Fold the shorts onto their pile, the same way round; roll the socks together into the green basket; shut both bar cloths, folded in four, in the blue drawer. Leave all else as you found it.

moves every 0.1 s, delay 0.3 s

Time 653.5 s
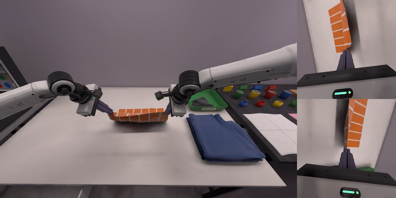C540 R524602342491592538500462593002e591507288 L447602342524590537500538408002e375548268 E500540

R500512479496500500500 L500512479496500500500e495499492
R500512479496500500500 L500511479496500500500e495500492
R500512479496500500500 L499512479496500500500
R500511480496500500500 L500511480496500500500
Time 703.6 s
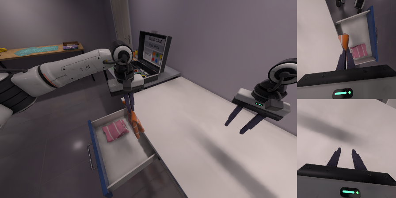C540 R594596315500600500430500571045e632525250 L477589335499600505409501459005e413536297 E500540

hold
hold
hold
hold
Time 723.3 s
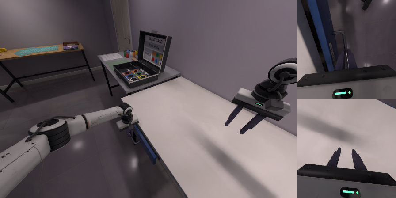C540 R594596315500600500430500571045e632525250 L466666346499600499416499445012e422572292 E500540

L507500504
L507500504
L506500504501501499500
L506500503
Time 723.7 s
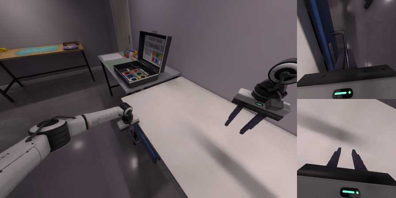C540 R594596315500600500430500571045e632525250 L468666346501600500416501445012e422572292 E500540

L506500503
L507500504
L507500504
L506500504501501499500
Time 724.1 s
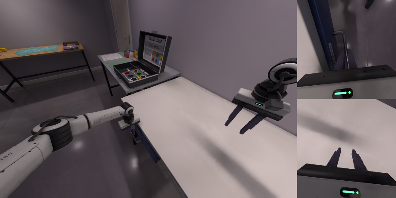C540 R594596315500600500430500571045e632525250 L469666348501600501416501445012e424572293 E500540

L506500503
L506500504
L507500504
L507500504
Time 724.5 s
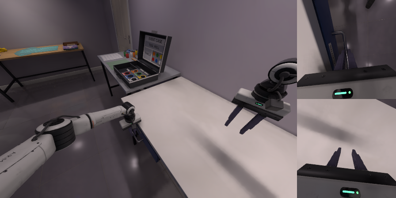C540 R594596315500600500430500571045e632525250 L471666349501600501416501445012e426572293 E500540

L500500500500500500500
L500500500501501499500
hold
hold
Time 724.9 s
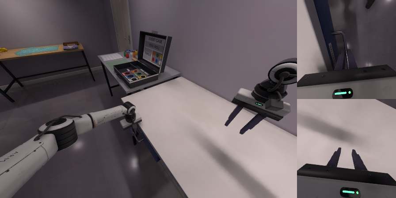C540 R594596315500600500430500571045e632525250 L471666349500600501416501445012e428572294 E500540

hold
hold
L501500500500501499517
hold
L500500499
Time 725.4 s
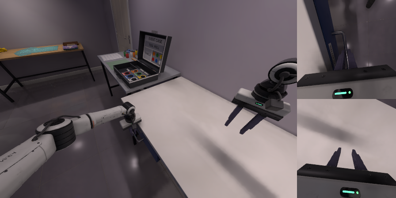C540 R594596315500600500430500571045e632525250 L471666349501600501416502445012e426572293 E500540

hold
L499500499
L498500499
hold
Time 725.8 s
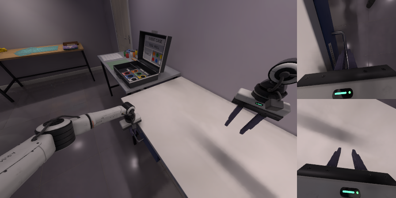C540 R594596315500600500430500571045e632525250 L471666349502600501416502445020e426572293 E500540

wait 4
L499501500
hold
hold
hold
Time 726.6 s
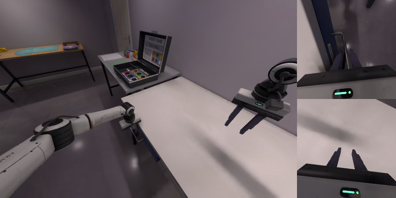C540 R594596315500600500430500571045e632525250 L471666348502600501416502446029e425572293 E500540

L500487500
L499475499
L499471499
L498473498
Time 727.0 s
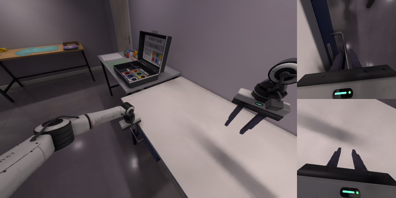C540 R594596315500600500430500571045e632525250 L471666348502600501416502446029e425572293 E500540

L495473497
L491474495
L490475493
L488477491
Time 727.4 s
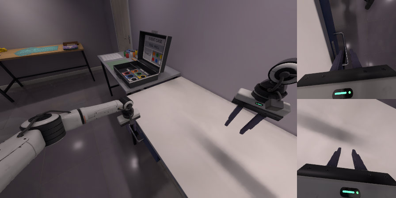C540 R594596315500600500430500571045e632525250 L470653348502600502416503446029e419567294 E500540

L486478489
L485481489
L490489493
hold
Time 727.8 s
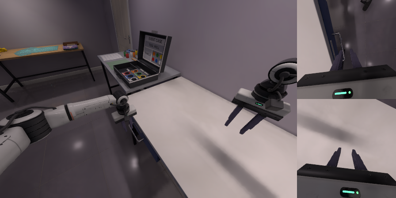C540 R594596315500600500430500571045e632525250 L465642344502600502416503446029e411562293 E500540

hold
hold
hold
hold
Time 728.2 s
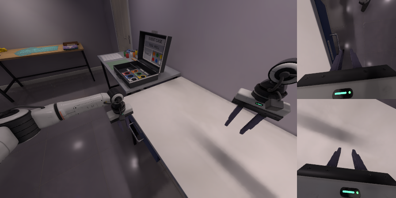C540 R594596315500600500430500571045e632525250 L462638342502600502416502446029e405559291 E500540

L495490496500501501540
L490481491499503501540
L486476489499504501540
L485474488499504501540
L484472487499505501540
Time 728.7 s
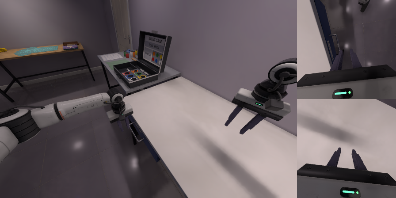C540 R594596315500600500430500571045e632525250 L460635340501600501415502447029e402557290 E500540

L484471486499506501537
L484472485499506501500
L484474486499506500500
L485477487499507500500
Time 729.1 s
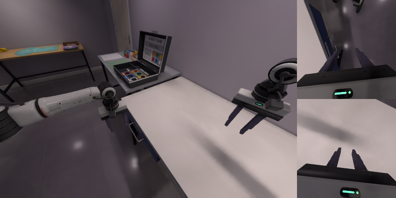C540 R594596315500600500430500571045e632525250 L453624335500600500412500453092e394551287 E500540

L488480489500506500500
L493488493
L498496498499501500500
hold
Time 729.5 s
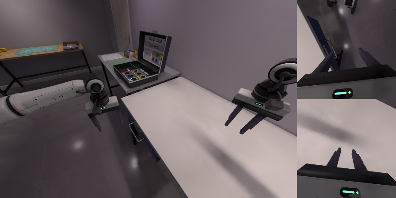C540 R594596315500600500430500571045e632525250 L447613330500600500408500461100e389548283 E500540

hold
hold
hold
hold
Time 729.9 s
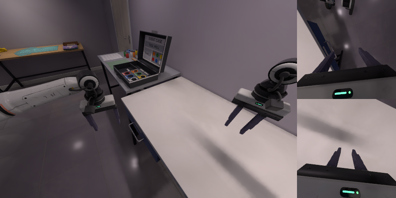C540 R594596315500600500430500571045e632525250 L446610328500600500407500464100e387546281 E500540

hold
hold
hold
hold
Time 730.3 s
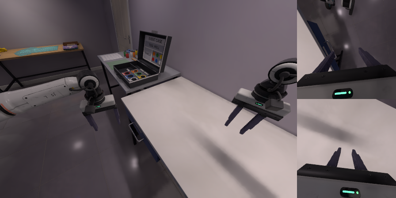C540 R594596315500600500430500571045e632525250 L446610328500600500407500464100e387546282 E500540

hold
hold
hold
hold
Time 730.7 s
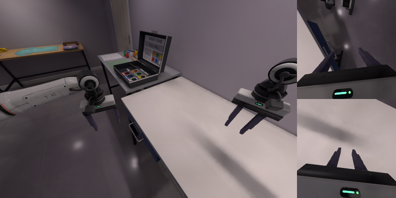C540 R594596315500600500430500571045e632525250 L446610328500600500407500464100e387546282 E500540

done
